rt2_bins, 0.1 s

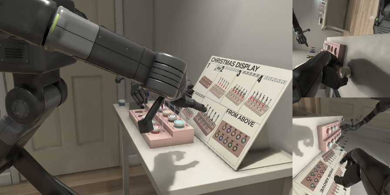R 533 -215 177, 71 50 -50, -57 82 1, 25, tips 15 19 125, 15 74 126, 6 44 74, -10 41 66, -21 39 60. L 339 241 27, 52 -5 -85, 11 99 0, 20, tips 15 -22 124, 16 -71 125, 6 -43 74, -10 -40 66, -22 -40 59. Base. Camera 488 -840 367, -13 96 -26, 99 13 0

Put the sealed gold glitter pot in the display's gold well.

0 128 128 128 128 128 128 189 128 128 128 128 128 128 128 128 128 128 128 128 128 128 128 128 128 128 128 128 128 215 128 127 128 128 129 128 128 128 128 128 128 128 128 128 128 128 128 128
